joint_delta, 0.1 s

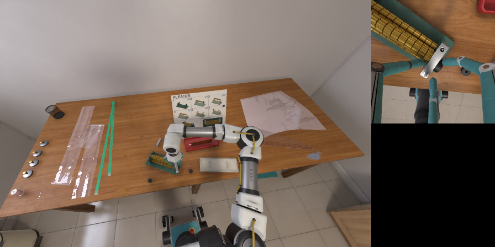R joints 109 30 -98 105 -79 85 11, 462 -15 887, -2 1 -100, -45 -89 0, 39, tips 0 -26 199, 23 13 199, -22 13 200. Torso joints 249. Camera 164 -20 1762, 57 -12 -82, -20 -98 0

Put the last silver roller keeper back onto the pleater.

R511499499505501500505501t500500500i500500500m500500500
